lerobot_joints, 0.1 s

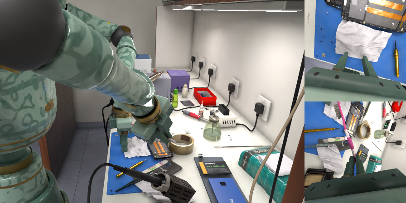R joints 96 39 -121 109 -141 34 -53, 498 -97 907, 40 45 -80, 52 61 60, 7. L joints 77 20 -116 100 85 -75 124, 364 73 776, 0 1 -100, 21 -98 -1, 44. Torso joints 356. Base. Camera 443 -660 1234, 3 93 -37, 100 -2 2
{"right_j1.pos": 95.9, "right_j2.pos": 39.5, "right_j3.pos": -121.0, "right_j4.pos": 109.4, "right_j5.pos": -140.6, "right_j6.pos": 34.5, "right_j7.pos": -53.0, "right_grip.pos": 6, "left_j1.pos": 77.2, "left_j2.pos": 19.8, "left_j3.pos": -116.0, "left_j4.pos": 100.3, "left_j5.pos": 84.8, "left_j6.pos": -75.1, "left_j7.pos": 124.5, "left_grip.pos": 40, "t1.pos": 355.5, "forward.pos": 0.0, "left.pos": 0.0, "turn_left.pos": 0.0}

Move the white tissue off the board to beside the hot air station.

{"right_j1.pos": 95.9, "right_j2.pos": 39.5, "right_j3.pos": -121.0, "right_j4.pos": 109.4, "right_j5.pos": -140.5, "right_j6.pos": 34.5, "right_j7.pos": -53.0, "right_grip.pos": 0, "left_j1.pos": 77.3, "left_j2.pos": 19.9, "left_j3.pos": -115.9, "left_j4.pos": 100.2, "left_j5.pos": 84.9, "left_j6.pos": -75.1, "left_j7.pos": 124.4, "left_grip.pos": 31, "t1.pos": 355.5, "forward.pos": -0.1, "left.pos": 0.0, "turn_left.pos": 0.0}
